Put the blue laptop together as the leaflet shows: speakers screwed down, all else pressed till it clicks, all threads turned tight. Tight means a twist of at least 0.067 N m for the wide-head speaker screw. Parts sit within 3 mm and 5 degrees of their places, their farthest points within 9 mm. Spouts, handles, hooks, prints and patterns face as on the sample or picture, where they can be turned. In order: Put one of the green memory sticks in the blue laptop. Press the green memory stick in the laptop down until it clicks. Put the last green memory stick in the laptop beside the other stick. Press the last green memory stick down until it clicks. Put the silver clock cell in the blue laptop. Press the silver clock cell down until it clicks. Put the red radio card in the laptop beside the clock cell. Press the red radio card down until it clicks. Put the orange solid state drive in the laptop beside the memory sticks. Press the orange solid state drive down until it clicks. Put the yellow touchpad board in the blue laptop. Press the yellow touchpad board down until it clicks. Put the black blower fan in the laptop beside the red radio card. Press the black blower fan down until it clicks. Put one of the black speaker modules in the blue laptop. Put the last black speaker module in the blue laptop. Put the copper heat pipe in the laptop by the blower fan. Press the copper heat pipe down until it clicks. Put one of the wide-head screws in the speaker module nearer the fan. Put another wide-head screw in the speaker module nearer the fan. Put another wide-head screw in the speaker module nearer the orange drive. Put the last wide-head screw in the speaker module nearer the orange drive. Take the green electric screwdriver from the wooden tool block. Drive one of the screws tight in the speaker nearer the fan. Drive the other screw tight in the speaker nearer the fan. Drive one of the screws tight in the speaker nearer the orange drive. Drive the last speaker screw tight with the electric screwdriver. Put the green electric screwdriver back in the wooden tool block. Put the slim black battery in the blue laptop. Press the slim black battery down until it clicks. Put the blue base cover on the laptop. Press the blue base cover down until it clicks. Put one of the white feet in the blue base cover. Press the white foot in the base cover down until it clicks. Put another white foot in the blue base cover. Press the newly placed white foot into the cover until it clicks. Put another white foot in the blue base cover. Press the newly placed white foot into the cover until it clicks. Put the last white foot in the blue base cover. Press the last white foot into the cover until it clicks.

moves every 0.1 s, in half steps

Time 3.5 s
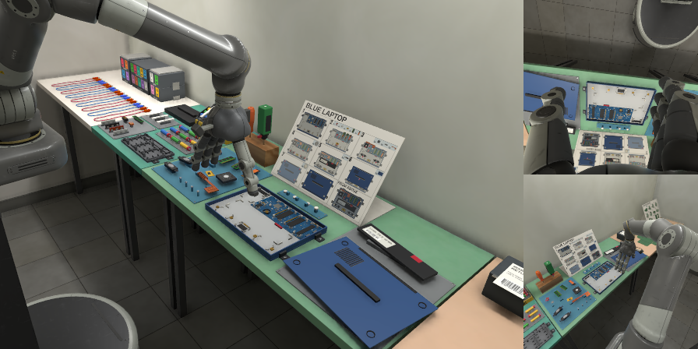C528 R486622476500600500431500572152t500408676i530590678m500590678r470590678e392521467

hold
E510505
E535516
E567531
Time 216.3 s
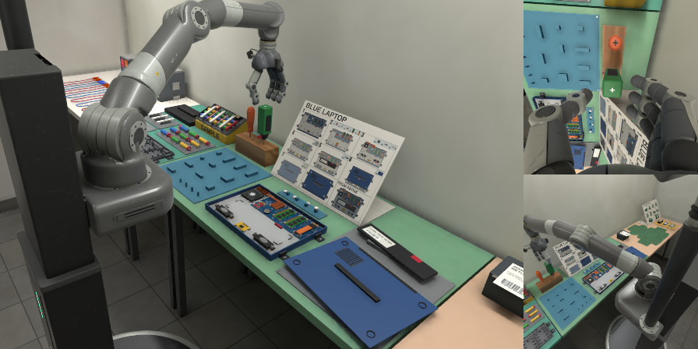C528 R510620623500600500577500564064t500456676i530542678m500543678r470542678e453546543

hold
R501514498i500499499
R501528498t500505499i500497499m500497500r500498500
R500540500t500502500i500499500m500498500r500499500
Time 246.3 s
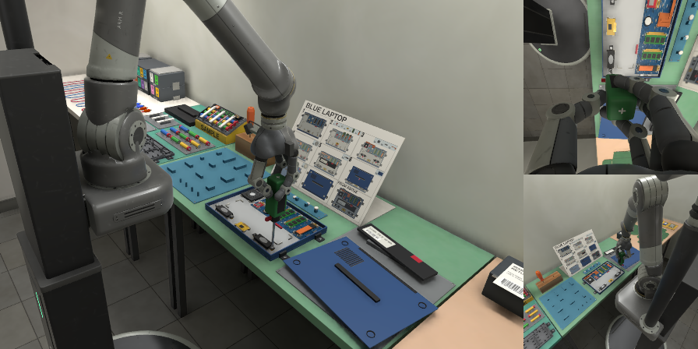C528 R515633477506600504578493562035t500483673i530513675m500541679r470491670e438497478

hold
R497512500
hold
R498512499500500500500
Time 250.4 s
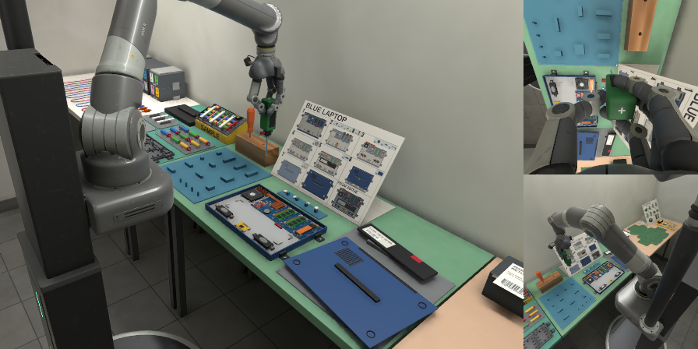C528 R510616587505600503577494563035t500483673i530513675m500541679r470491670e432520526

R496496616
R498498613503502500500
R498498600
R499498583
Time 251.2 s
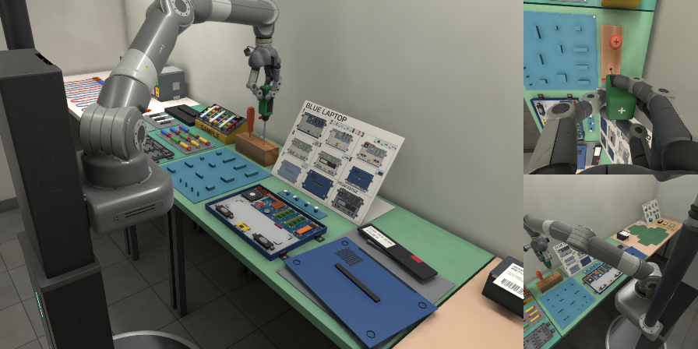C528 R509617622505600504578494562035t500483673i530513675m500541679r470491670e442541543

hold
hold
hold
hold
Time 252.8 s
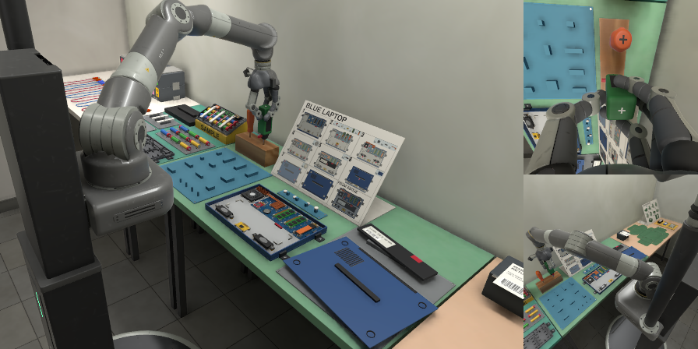C528 R509636622505600504578493562035t500483673i530513675m500541679r470491670e441546547

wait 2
R500500500t500516493i500493498m500483498r500499500
Rt500500501i500499500m500499500r500499500
Rt500499500i500501500m500501500r500502500
Rt500498500i500502500m500502500r500503500
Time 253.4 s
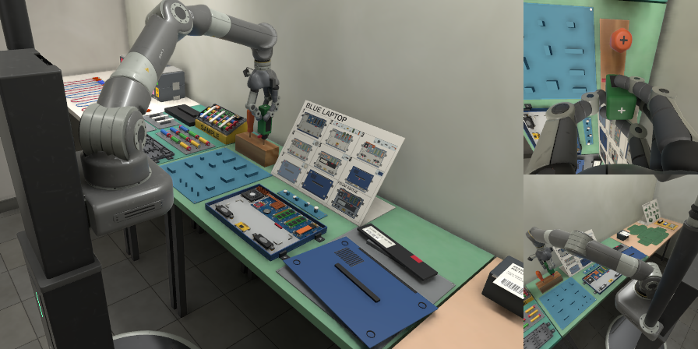C528 R509636622505600504578493562038t500481674i530515676m500543679r470491670e441546547

Rt500497500i500503500m500503500r500505501
Rt500490501i500511501m500507500r500517504
Rt500480502i500524502m500516499r500544507
Rt500479501i500529501m500519498r500548506
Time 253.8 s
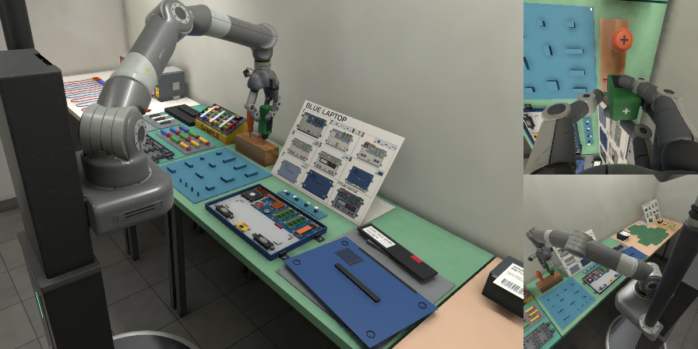C528 R508636621505600504578493562056t500472675i530524676m500551679r470505672e441546547

Ri500529501m500512499r500553503
Ri500524500m500500499r500542498
Rt500496500i500509500m500493500r500522498
Ri500494500m500491500r500495501
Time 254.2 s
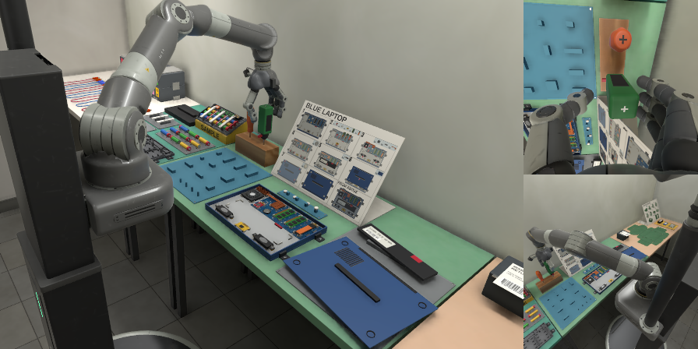C528 R509636622505600504578493562078t500457675i530553677m500559678r470559675e441546547

Ri500490501m500492500r500484503
Ri500491501m500493501r500485503
Rm500493500r500491501
Rm500493500
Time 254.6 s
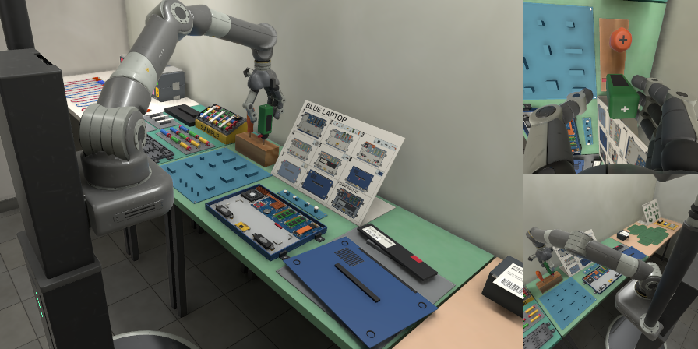C528 R509636622505600504578493562070t500457675i530543678m500550678r470543678e441546547

Rm500493500r500498500
Rm500494500
hold
hold
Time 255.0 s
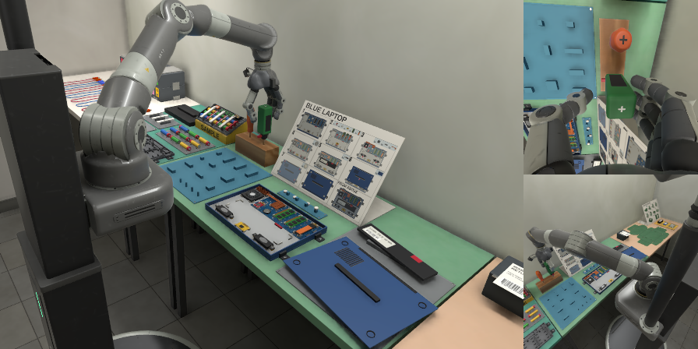C528 R509636622505600504578493562063t500457676i530542678m500543678r470542678e441546547

R501482498
R501462498m500498500
R500444500
R500438500m500499500
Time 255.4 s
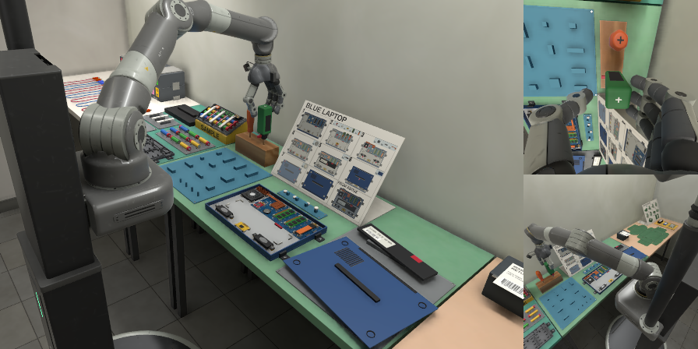C528 R509629622505600505578493562062t500457676i530542678m500542678r470541678e441544545

R500446500
R501466498
R501484498
R500496500
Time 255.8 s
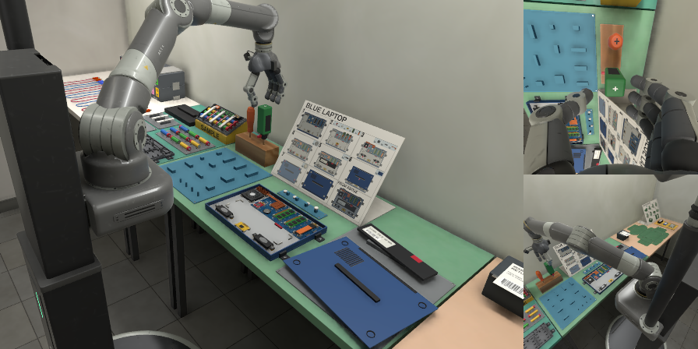C528 R509620622505600505578493562062t500457676i530542678m500542678r470541678e441541543

hold
hold
R504496482e490490497
R509490459
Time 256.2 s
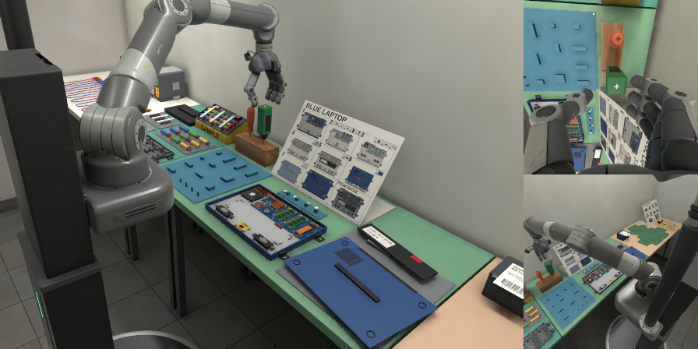C528 R509620619505600504578493562062t500457676i530542678m500542678r470541678e441541543

R514486430500502500500
R522488406
R524496394
R522506390499502502500
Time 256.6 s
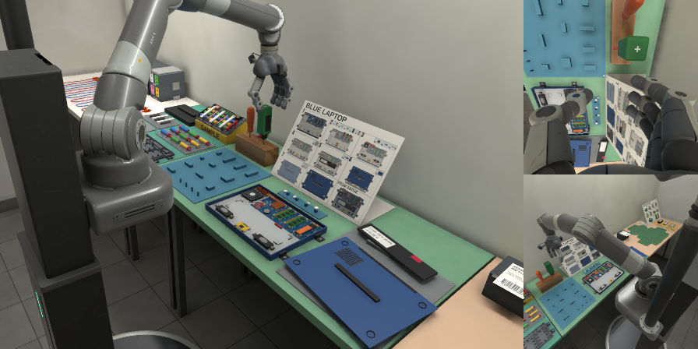C528 R514618598505600505579493561062t500457676i530542678m500542678r470541678e437528534

R523516392e492458461
R526524391497504500500e496466466
R524528392e501470466
R522530393e506472466
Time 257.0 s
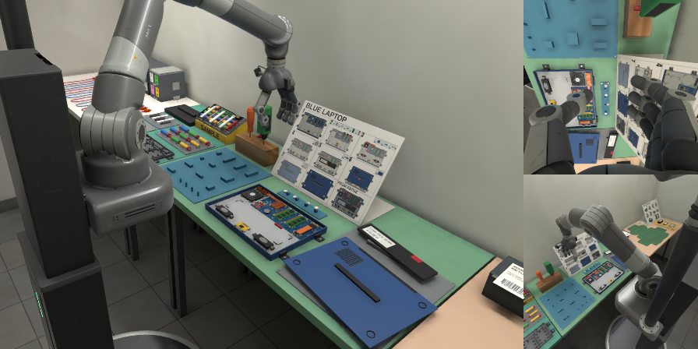C528 R519624574505600504580493560062t500457676i530542678m500542678r470541678e436519526

R524536394498502499500e511478470
R524542397e517484475
R522550400499502502500e522490482
R521554408499504502500
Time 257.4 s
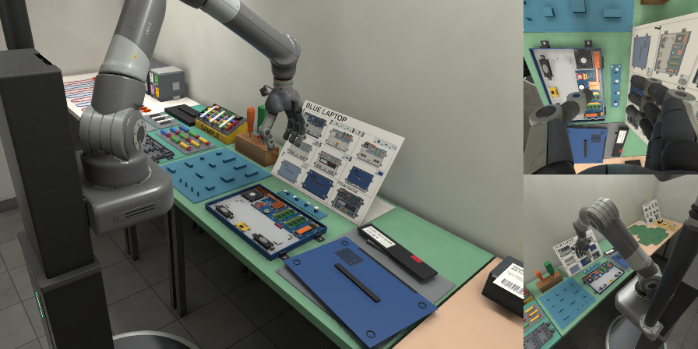C528 R524634552505600504581494558062t500457676i530542678m500542678r470541678e440515520

R519554421
R514548437
R509534456
R504522472
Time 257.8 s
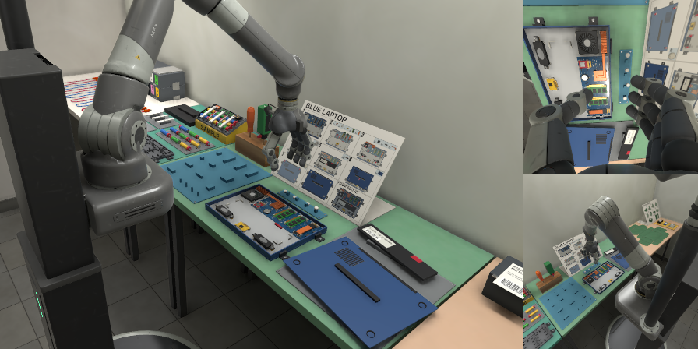C528 R527643539505600504581494558062t500457676i530542678m500542678r470541678e446516518

R503510487
hold
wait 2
Rt500497502i500504501m500502501r500505501
Rt500485504i500519502m500514503r500522503
